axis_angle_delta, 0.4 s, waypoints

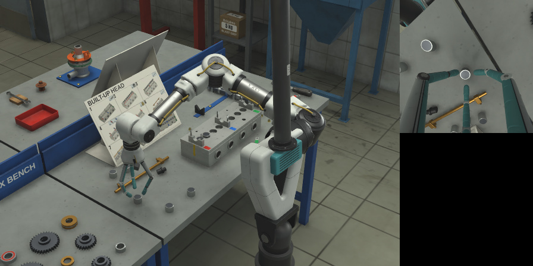R 509 199 57, 0 0 -100, 87 50 0, 43, tips 0 -28 200, 24 14 199, -24 14 200. Base. Camera -820 1219 1388, 58 -60 -54, -72 -69 -2

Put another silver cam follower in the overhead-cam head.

position: 0.0 -0.3 -1.1; rotation: 0.64 0.44 0.63 0.8; gripper: 4.2; thumb: 0.0 0.0 0.0; index: 0.0 0.0 0.0; middle: 0.0 0.0 0.0
base: 0.0 0.0 0.0
